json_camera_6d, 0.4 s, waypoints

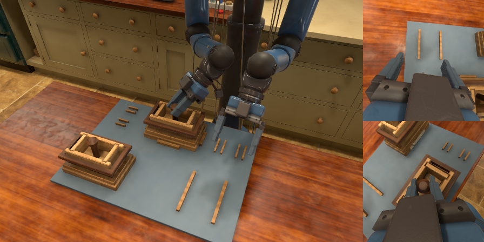R -25 -39 911, -66 69 30, -36 -64 68, 30. L 142 62 765, -33 94 8, -87 -33 35, 94. Base. Camera 719, 0 -73 -69
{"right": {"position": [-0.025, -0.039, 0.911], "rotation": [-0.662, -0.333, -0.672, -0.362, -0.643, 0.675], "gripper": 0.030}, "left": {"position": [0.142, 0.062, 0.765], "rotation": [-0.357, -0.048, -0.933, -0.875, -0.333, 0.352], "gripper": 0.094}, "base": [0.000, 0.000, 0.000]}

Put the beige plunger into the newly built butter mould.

{"right": {"position": [-0.025, -0.037, 0.912], "rotation": [-0.662, -0.333, -0.671, -0.363, -0.641, 0.676], "gripper": 0.044}, "left": {"position": [0.142, 0.062, 0.765], "rotation": [-0.357, -0.048, -0.933, -0.875, -0.333, 0.352], "gripper": 0.094}, "base": [0.000, 0.000, 0.000]}
